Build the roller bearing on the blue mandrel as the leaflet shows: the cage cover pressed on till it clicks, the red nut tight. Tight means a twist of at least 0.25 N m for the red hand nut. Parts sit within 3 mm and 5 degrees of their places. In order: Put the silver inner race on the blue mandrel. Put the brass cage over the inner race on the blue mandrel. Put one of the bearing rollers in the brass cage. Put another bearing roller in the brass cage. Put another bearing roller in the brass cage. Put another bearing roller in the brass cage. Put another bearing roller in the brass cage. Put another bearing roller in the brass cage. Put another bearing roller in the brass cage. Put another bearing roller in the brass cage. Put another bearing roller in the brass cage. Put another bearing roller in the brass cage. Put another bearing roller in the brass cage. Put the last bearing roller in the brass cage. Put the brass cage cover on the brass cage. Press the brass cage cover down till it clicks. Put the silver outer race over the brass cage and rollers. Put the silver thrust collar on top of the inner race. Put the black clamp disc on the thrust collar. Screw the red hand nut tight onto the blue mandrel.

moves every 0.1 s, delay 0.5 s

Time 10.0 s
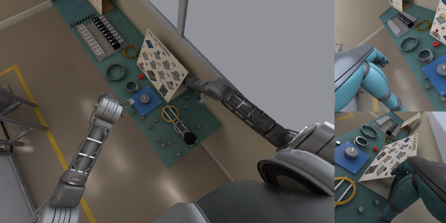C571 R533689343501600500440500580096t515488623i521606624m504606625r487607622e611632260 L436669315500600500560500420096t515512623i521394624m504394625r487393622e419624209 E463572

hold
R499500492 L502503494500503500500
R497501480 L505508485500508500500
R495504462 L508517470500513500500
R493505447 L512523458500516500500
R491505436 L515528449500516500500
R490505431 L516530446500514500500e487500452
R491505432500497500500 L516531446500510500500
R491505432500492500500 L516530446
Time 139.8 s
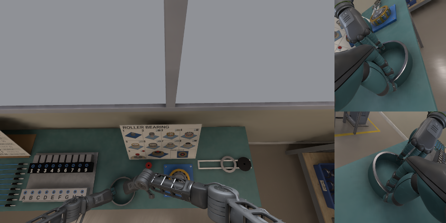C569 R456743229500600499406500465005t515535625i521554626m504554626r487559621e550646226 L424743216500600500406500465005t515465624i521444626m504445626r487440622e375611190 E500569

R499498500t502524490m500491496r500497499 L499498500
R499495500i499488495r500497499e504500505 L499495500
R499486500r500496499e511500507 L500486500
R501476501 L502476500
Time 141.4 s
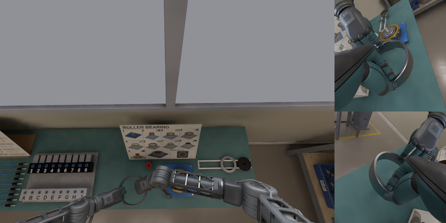C569 R481720233500600500407500464002t515538625i520555625m503555626r488559622e586644229 L448719220500600500407500464002t515464624i521447626m505446625r488442621e369602199 E500569

R551500510 L551500509
R551501510 L551501509
R551503509 L551503510
R550506509 L550505509
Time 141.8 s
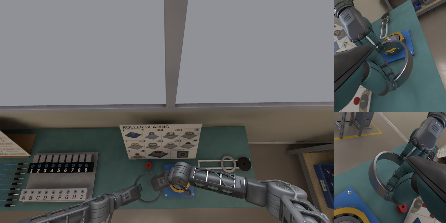C569 R501719237500600500407500464002t515538625i520555625m503555626r488559622e603637229 L469718224500600501407500464002t515464624i521447625m505446625r488442621e375615203 E500569

R547511509 L547509508
R542516508 L542514507
R527518505 L526517505
R512517502 L511517502
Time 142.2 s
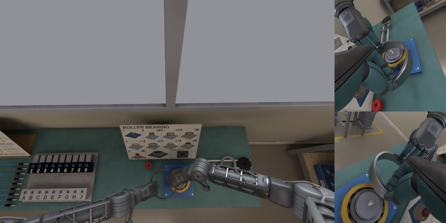C569 R521720240500600500407500464002t515538625i520555625m503555626r488559622e617628228 L489719228500600501407500464002t515464624i521447626m505446625r488442621e387628206 E500569

R500510501500501500500t502523491r500495498 L500511500
hold
R501499501
hold
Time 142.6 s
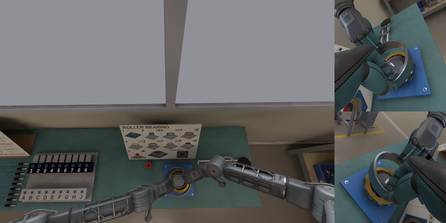C569 R538726243500600500407500464002t515538625i520555625m503555626r488559622e623622227 L506725231500600501407500464002t515464624i521447626m505446625r488442621e402639207 E500569

R500499500
R500501500 L499501500
R501506500 L500506500
R501508500 L500508499
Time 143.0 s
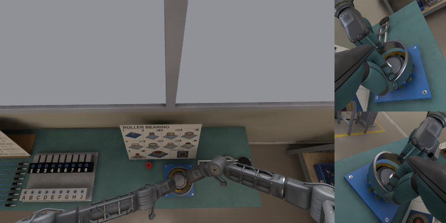C569 R538728243500600499407500464002t515538625i520555625m503555626r488559622e622624227 L506728231500600501407500464002t515464624i521447626m505446625r488442621e403639207 E500569

R501508500 L500508499
R500506500 L500506500
R500506501 L500506500
R501507501 L500507500t503479492i499513495r499502500
R501509500 L500510500
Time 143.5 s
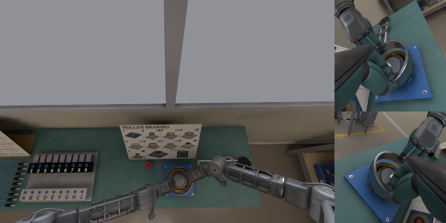C569 R538730243500600499407500464002t515538625i520555625m503555626r488559622e621625227 L506730231500600501407500464002t515464624i521447626m505446625r488442621e404640207 E500569

R500508500 L499509500
R500504500 Lt503480492i500514494m500507496r500504499
L500500500
hold
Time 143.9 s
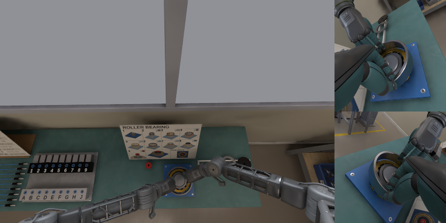C569 R538733243500600500407500464002t515538625i520555625m503555626r488559622e619626227 L506733230500600501407500464002t515464624i521447626m505446625r488442621e406641207 E500569

hold
R501502501t502517494i500492497m501494497r500496498 L500500500t502484494i499510496m500505497r501503499
Rt501506498i500497499m500498499r500499499 L500499500t501495498i500503499m500502499r500501500
Rt500499500i500501500m500501500r500501500 Lt500501500i500499500m500499500r500499500
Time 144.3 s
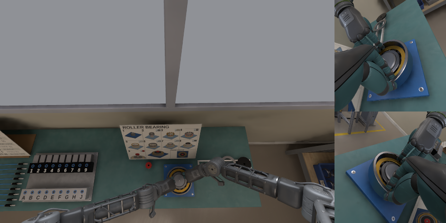C569 R538736243500600499407500464002t515538625i520554625m503554626r488559622e618627227 L506736230500600501407500464002t516464624i521447626m504446625r487442622e407641207 E500569

R501500500t500497500i500504500m500503500r500503500 L499498500t500503500i500497500m500496500r500496500
R501490500t500496500i500506500m500505500r500505500 L496490501t500504500i500495500m500495500r500495500
R504480501501501499500t500485499i500518500m500515499r501511500 L491481504t500512500i500484500m500486500r500490500
R515480505502507495500t500475499i500527500m500526499r500524500 L473479512t500509500i500486500r500491500
R528488508503515491500t500467499i500534500m500530500r500532500 L453482519
R537494510502523489500t500466499i500528500m500532501r500533499 L441485523500502500500
R539495511501526489500t500469494i500532493m500531496r500531494 L443486522500504500500
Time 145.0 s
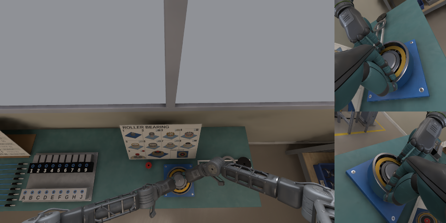C569 R538736243500600499407500465006t515535625i521557625m504556626r487561621e619627227 L506735230500600501407500464007t516466624i521445626m504444625r487440622e406641207 E500569

R541497513500528490500i500521493r500518496 L456489519500505500500
R541498513500528491500t500487494m500515494r500511496 L470493512499504500500
R543500513499529493500t500494497 L486497505t499500500
R543501513499529495500t503497499 L495499502500501500500
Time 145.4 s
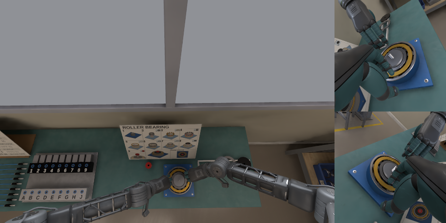C569 R546729245508600502403509477067t515506625i521590626m504586626r487590622e627620223 L493727236500600501407500464030t516476624i521431626m504431625r487430622e391632211 E500569

R544503513499529497500
R543505513500528499500t499500500
R543507513501528501500
R542510512502528503500
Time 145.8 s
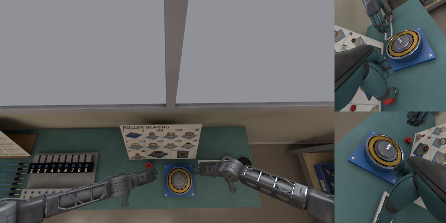C569 R563728250522598496404522515096t515480618i521615619m504614621r488615617e632614216 L477724242500600500405500470030t516476624i521430626m504431625r487430622e382622218 E500569

R538516510504528504500
R531523509506528505500
R522525505507528505500
R516524503509528505500
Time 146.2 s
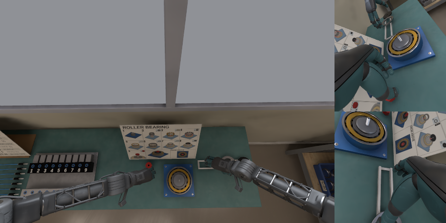C569 R580729255521597487418525551096t516479618i521615619m503616620r488616617e636609211 L476723242500600501404500470030t515476624i521430626m504431625r487430622e382622218 E500569

R510520500511525505500
R505517498511521504500
R503510498508513502500
hold
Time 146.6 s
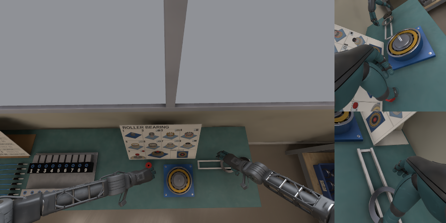C569 R594736259509599486443517580096t515479618i521615619m503616620r488616617e633613202 L476724242500600500404500470030t515476624i521430626m504431625r487430622e382622218 E500569

L501500500
hold
hold
hold
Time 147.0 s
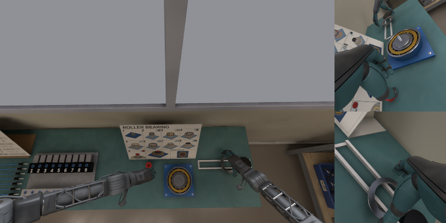C569 R598744260500600498471502596096t515479618i521615619m503616620r488616617e620624186 L477723242500600500404500470030t515476624i521430626m504431625r487430622e382622219 E500569

hold
hold
hold
hold
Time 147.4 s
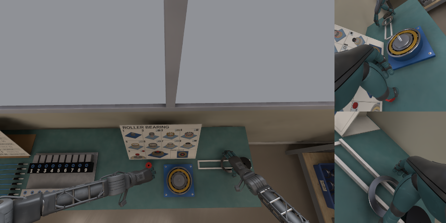C569 R598744260500600500473500596096t515479618i521615619m504616620r488616617e619624185 L477724242500600501404500470030t515476624i521430626m504431625r487430622e382622218 E500569

hold
R501503500t500505502i500494503m500495503r500494503
R502506500
R501507501i500495503m500495503r500495503
R500506501i500497502m500495503r500496502
Ri500497503m500495503r500496502
Rt501502502i500495503m500495502r500496501
Ri500495502m500495501r500496501
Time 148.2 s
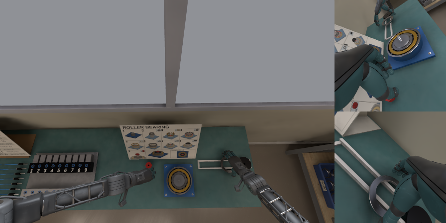C569 R598745260500600500473500596096t515482619i521611621m504612622r488611619e619625186 L477724242500600501404500470030t515476624i521430626m504431625r487430622e382622218 E500569

Rt500503502i500495502m500495500r500494500
Rt500506502m500495500r500494500
Ri500493501m500495500r500495500
Ri500499500m500495500r500494500
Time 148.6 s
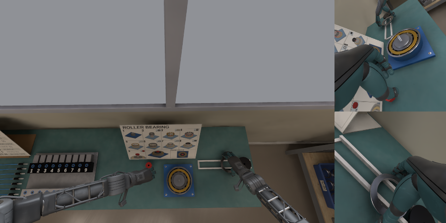C569 R598747260500600500473500596096t515484621i521607624m504606625r488607621e619626187 L477724242500600501404500470030t515476624i521430626m504431625r487430622e382622218 E500569

Rt500503501i500502499m500495500r500494500
Rm500495500r500494500
Rt500508502i500502499m500499500r499500500
Rt500515503i500497501m500498500r500502500
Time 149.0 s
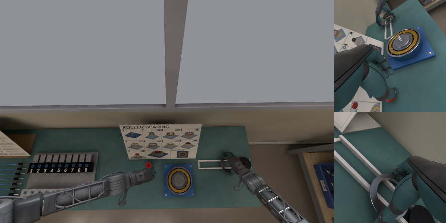C569 R598747260500600500473500596096t515489623i521602626m504600625r488600621e619626187 L477723242500600501404500470030t515476624i521430626m504431625r487430622e382622218 E500569

Rt500521504i500493502m500496500
Rt500522503i500491502m500493500
Rt500520503
hold
Rm501491501
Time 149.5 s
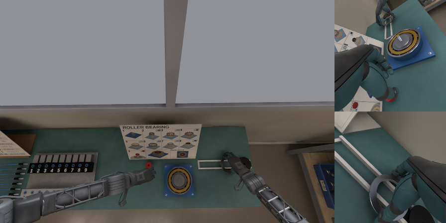C569 R598747260500600500473500596096t515489623i521601626m504598625r487594621e619626187 L477724242500600501404500470030t515476624i521430626m504431625r487430622e382622218 E500569

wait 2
R500498501
R500495501
R500486500
R497475499
R488461497
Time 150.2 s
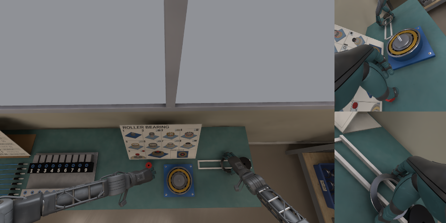C569 R598747260500600499473501596092t516492624i521600626m504599626r488596621e619626187 L477724242500600501404500470030t515476624i521430626m504431625r487430622e382622218 E500569

R476453494
R460457489
R448468485
R439482483
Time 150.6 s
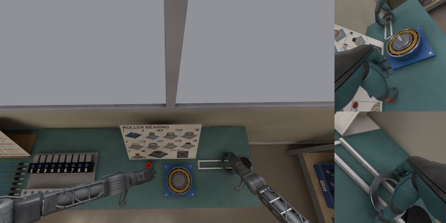C569 R598742260500600500473500596092t516492624i521600626m504599626r488596621e620623184 L477723242500600501404500470030t515476624i521430626m504431625r487430622e382622218 E500569

R437490483
R437496483
R436498482500499500500
R435499481500495500500
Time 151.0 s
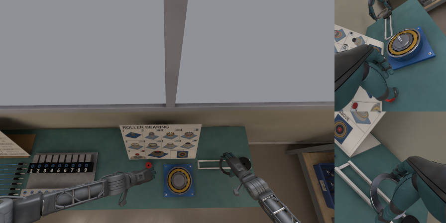C569 R584726256500600500473500596092t515492624i521600626m504599626r488596621e614620168 L477724242500600500404500470030t515476624i521430626m504431625r487430622e382622218 E500569

R436499482500490500500
R437501482500485501500
R438504482500483501500
R443511483500484501500t500517503i499491502m500491500
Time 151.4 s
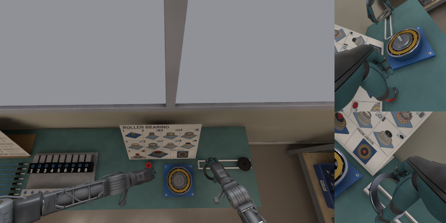C569 R559723249500600500473500596092t515492624i521600626m504599626r488596621e592624156 L477723242500600500404500470030t515476624i521430626m504431625r487430622e382622218 E500569

R451518486500487500500
R470522491500492500500
R488521496
R500514499
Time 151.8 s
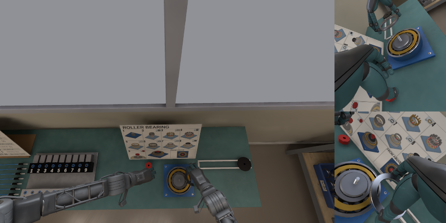C569 R534724241500600499456501590092t515492624i521600626m504599626r488596621e582627155 L477724242500600501404500470030t515476624i521430626m504431625r487430622e382622218 E500569

hold
hold
hold
hold
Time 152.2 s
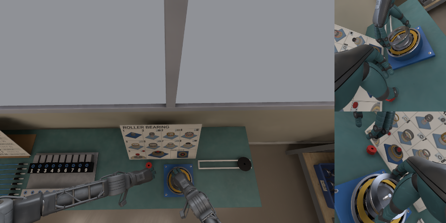C569 R520732237500600499445501584093t516492624i521600626m504599626r488596621e576631159 L477723242500600501404500470030t515476624i521430626m504431625r487430622e382622218 E500569

hold
R502501499500500499500
R504503498500500498500
R503505498
R501505500
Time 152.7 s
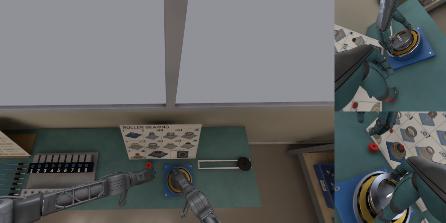C569 R520734237500600499445501584093t516492624i521600626m504599626r488596621e576632159 L477724242500600501404500470030t515476624i521430626m504431625r487430622e382622218 E500569

R500505501
R500504500
hold
hold
hold
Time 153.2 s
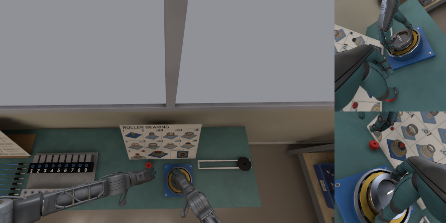C569 R522736237502600499445502584093t516492624i521600626m504599626r488596621e576632159 L477723242500600501404500470030t515476624i521430626m504431625r487430622e382622218 E500569

Rt499509501i500495501m500496500
Rt500501500i500499500m500500501
R500501500t500498499i500502499m500502500r500502500
R500498500t500496499i500504498m500504500r500505500
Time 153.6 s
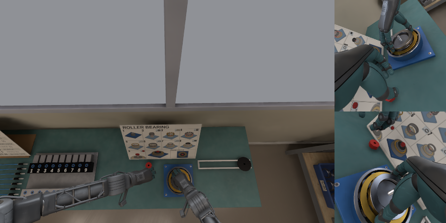C569 R521736237501600500445501584093t516492624i521600626m504599625r488596621e575632160 L477724242500600501404500470030t515476624i521430626m504431625r487430622e382622218 E500569

R500488500t500494498i500508497m500510499r500513499
R504478501t500495499i500506499m500509499
R526483505t500498499m500505499r500507499
R551496511
R569506516
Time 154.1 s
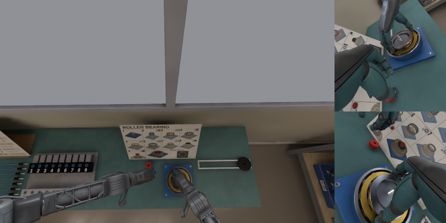C569 R521736237501600500445501584096t515490623i521601625m504601625r488598621e575632160 L477724242500600501404500470030t515476624i521430626m504431625r487430622e382622218 E500569

R571509517
R570510516
R570510516
R571509516
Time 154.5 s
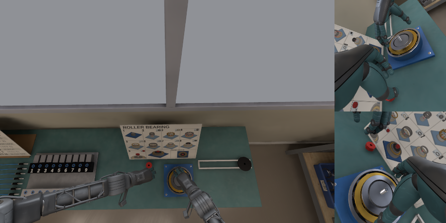C569 R531730239502600499445501584096t516486622i521607623m504609624r488609620e586630159 L477723242500600501404500470030t515476624i521430626m504431625r487430622e382622218 E500569

R571510516
R570510516
R570510516500501500500
R571510516500505500500
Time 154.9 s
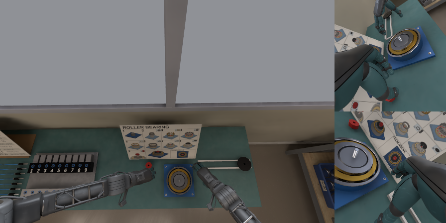C569 R558734246502600500445501584096t515485622i521607623m504609624r488609620e609625171 L477723242500600501404500470030t515476624i521430626m504431625r487430622e382622218 E500569

R571510516500510500500
R568510515499514500500
R564510514500516501500
R549509512500516501500
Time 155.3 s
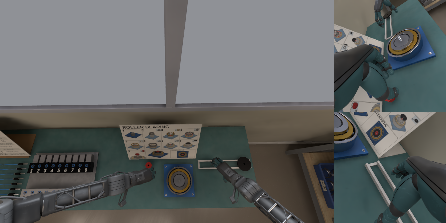C569 R586738252501600500445501584096t515485622i521607623m504609624r488609620e627617188 L477723242500600501404500470030t515476624i521430626m504431625r487430622e382622218 E500569

R532508507500514500500
R513506503500508500500
hold
R500500500
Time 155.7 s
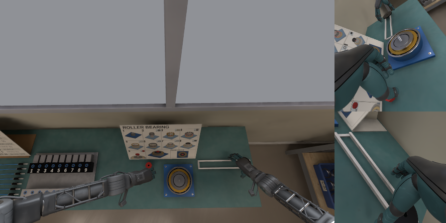C569 R614742258500600499461501592096t515485622i521607623m504609624r488609620e633613199 L477723242500600501404500470030t515476624i521430626m504431625r487430622e382622218 E500569

hold
hold
R501504501t500504502i500496502m500495501r500495501
R501508501
